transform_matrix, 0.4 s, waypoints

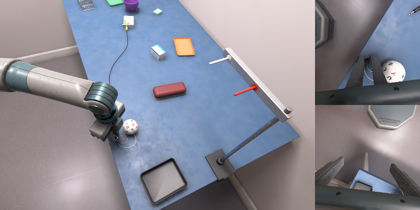R 473 -223 219, 0 0 -100, 0 100 0, 128. L 716 15 23, 0 0 -100, 93 36 0, 19. Camera 613 -263 689, 42 34 -84, 72 -69 7
right matrix: -1.000 0.002 -0.003 0.473 0.002 1.000 0.001 -0.223 0.003 0.001 -1.000 0.219; gripper: 0.128
left matrix: -0.362 0.932 -0.004 0.716 0.932 0.362 -0.002 0.015 0.000 -0.004 -1.000 0.023; gripper: 0.019

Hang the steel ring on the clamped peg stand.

right matrix: -1.000 0.002 -0.002 0.473 0.002 1.000 0.000 -0.223 0.002 0.000 -1.000 0.219
left matrix: -0.027 1.000 -0.004 0.740 1.000 0.027 0.000 0.078 0.000 -0.004 -1.000 0.026; gripper: 0.018
